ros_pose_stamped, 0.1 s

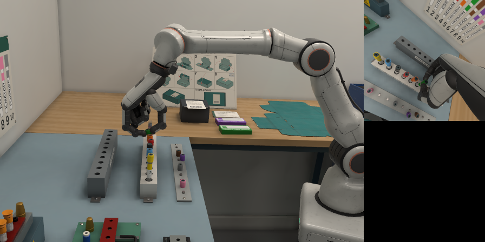R 670 240 104, -25 -11 -96, 89 37 -27, 2, tips 25 49 154, 26 81 157, 9 64 89, -14 60 80, -31 59 72. Camera 268 1183 514, 29 -90 -33, -95 -32 6
pose: {position: {x: 0.6702, y: 0.2401, z: 0.1036}, orientation: {x: -0.547, y: -0.826, z: 0.115, w: 0.075}}
gripper: {position: 0.0022}
thumb: {thumb_x: 0.0249, thumb_y: 0.0494, thumb_z: 0.1538}
index: {index_x: 0.0261, index_y: 0.0815, index_z: 0.1565}
middle: {middle_x: 0.0094, middle_y: 0.0644, middle_z: 0.0890}
ring: {ring_x: -0.0140, ring_y: 0.0604, ring_z: 0.0798}
little: {little_x: -0.0310, little_y: 0.0592, little_z: 0.0724}

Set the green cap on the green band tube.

pose: {position: {x: 0.6681, y: 0.2388, z: 0.1043}, orientation: {x: -0.547, y: -0.826, z: 0.115, w: 0.074}}
gripper: {position: 0.0000}
thumb: {thumb_x: 0.0255, thumb_y: 0.0554, thumb_z: 0.1518}
index: {index_x: 0.0272, index_y: 0.0751, index_z: 0.1536}
middle: {middle_x: 0.0094, middle_y: 0.0645, middle_z: 0.0890}
ring: {ring_x: -0.0142, ring_y: 0.0604, ring_z: 0.0798}
little: {little_x: -0.0304, little_y: 0.0590, little_z: 0.0729}
